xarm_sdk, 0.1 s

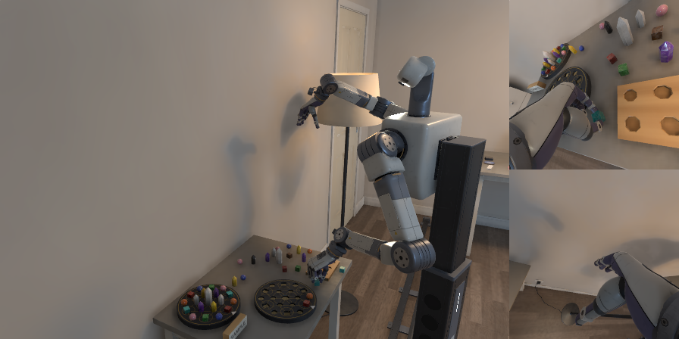R 605 -54 572, 0 0 -100, 100 0 0, 96, tips 15 -12 123, 21 106 124, 4 106 125, -13 107 122, -28 104 102. L 262 271 23, 0 0 -100, -67 -74 0, 6, tips 15 -31 124, 15 -61 125, 7 -44 70, -10 -40 62, -21 -39 56. Camera -529 1269 886, 72 -62 -30, -66 -75 -2
right.set_servo_cartesian([605.3, -54.2, 572.1, 180.0, 0.0, 90.0])
right.set_gripper_position(850)
right.move_thumb(15.0, -12.0, 123.1)
right.move_index(21.1, 105.6, 124.2)
right.move_middle(4.0, 106.3, 125.3)
right.move_ring(-12.5, 106.7, 121.6)
right.move_little(-28.1, 104.4, 102.2)
left.set_servo_cartesian([261.9, 270.6, 22.9, 179.8, 0.1, -42.4])
left.set_gripper_position(55)
left.move_thumb(15.3, -31.2, 123.8)
left.move_index(15.5, -61.0, 125.1)
left.move_middle(6.7, -43.8, 69.8)
left.move_ring(-9.6, -40.0, 61.7)
left.move_little(-20.5, -39.5, 56.0)

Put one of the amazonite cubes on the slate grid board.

right.set_servo_cartesian([605.4, -53.8, 572.1, 180.0, 0.0, 89.9])
left.set_servo_cartesian([261.8, 277.0, 38.9, 179.8, 0.1, -39.4])
left.set_gripper_position(0)
left.move_thumb(16.2, -43.5, 119.8)
left.move_index(17.5, -48.0, 121.0)
left.move_middle(6.7, -43.8, 66.8)
left.move_ring(-9.6, -40.0, 58.7)
left.move_little(-20.6, -39.5, 54.6)
